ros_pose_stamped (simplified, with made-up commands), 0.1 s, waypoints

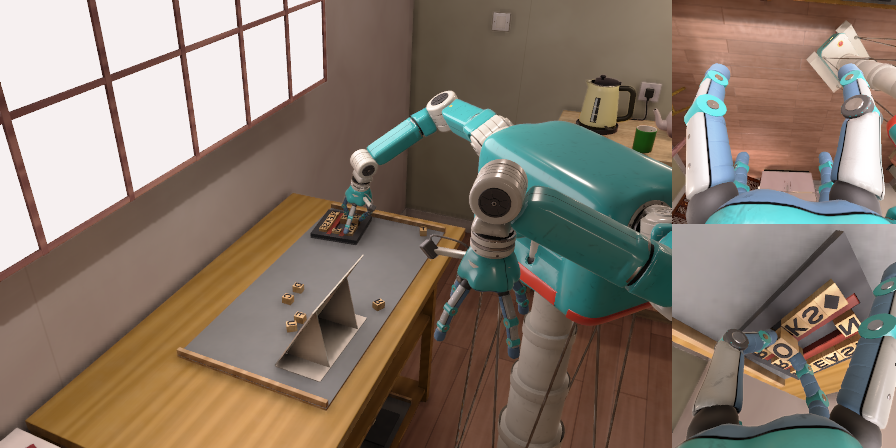R 199 -711 60, 3 -24 -97, 73 -65 18, 22, tips 0 -19 123, 99 0 106, 0 17 124, -98 0 106. L 464 318 461, 0 0 -100, 0 -100 0, 126, tips 0 73 123, 73 0 123, 0 -73 123, -73 0 123. Base. Camera 941 907 1043, -33 -80 -49, -92 39 -2
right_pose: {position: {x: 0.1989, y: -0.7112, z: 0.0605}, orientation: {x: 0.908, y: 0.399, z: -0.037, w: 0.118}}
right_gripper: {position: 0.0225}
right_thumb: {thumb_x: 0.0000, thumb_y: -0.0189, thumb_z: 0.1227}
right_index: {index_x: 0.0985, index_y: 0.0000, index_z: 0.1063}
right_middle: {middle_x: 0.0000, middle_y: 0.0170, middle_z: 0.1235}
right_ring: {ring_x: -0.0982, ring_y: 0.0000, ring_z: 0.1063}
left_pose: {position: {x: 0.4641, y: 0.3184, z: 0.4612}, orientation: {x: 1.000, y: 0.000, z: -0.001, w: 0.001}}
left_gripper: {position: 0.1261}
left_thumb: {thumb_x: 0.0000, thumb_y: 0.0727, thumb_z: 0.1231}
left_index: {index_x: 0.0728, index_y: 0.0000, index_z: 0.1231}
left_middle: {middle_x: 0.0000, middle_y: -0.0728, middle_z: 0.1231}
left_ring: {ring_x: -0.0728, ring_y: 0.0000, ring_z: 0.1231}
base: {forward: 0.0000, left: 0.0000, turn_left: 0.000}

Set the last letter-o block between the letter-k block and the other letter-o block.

right_pose: {position: {x: 0.1991, y: -0.7101, z: 0.0573}, orientation: {x: 0.910, y: 0.398, z: -0.021, w: 0.111}}
right_gripper: {position: 0.0086}
right_thumb: {thumb_x: 0.0000, thumb_y: -0.0133, thumb_z: 0.1203}
right_index: {index_x: 0.0980, index_y: 0.0000, index_z: 0.1067}
right_middle: {middle_x: 0.0000, middle_y: 0.0086, middle_z: 0.1199}
right_ring: {ring_x: -0.0979, ring_y: 0.0000, ring_z: 0.1067}
left_pose: {position: {x: 0.4642, y: 0.3190, z: 0.4612}, orientation: {x: 1.000, y: 0.000, z: 0.000, w: 0.000}}
